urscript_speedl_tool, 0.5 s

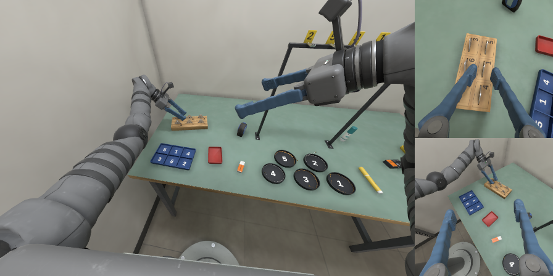R 120 178 312, -61 58 54, 62 -8 78, 124. L -141 488 648, 67 74 5, 7 0 -100, 30. Camera 577, 0 72 69, 100 0 0

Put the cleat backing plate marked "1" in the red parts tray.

speedl(in_tool([0.000, 0.000, 0.000, 0.00, 0.00, 0.00]), a=5) # right
rq_move(0) # right
speedl(in_tool([0.000, 0.001, 0.063, 0.01, -0.01, 0.01]), a=5) # left
rq_move(193) # left
